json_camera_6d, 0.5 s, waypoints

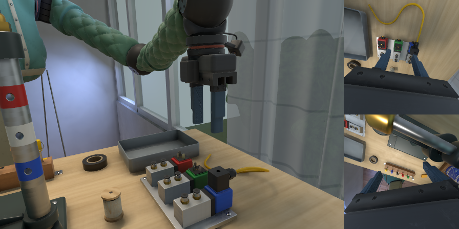R -306 -119 293, 5 96 26, -48 25 -84, 110. L 65 13 415, 5 97 24, 40 20 -89, 56. Camera 274, -5 -96 -26
{"right": {"position": [-0.306, -0.119, 0.293], "rotation": [0.878, 0.086, -0.471, -0.477, 0.250, -0.843], "gripper": 0.110}, "left": {"position": [0.065, 0.013, 0.415], "rotation": [0.917, -0.137, 0.375, 0.397, 0.204, -0.895], "gripper": 0.056}}

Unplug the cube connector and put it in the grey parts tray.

{"right": {"position": [-0.306, -0.119, 0.293], "rotation": [0.878, 0.084, -0.472, -0.477, 0.250, -0.843], "gripper": 0.110}, "left": {"position": [0.079, 0.033, 0.365], "rotation": [0.889, -0.160, 0.430, 0.456, 0.210, -0.865], "gripper": 0.053}}
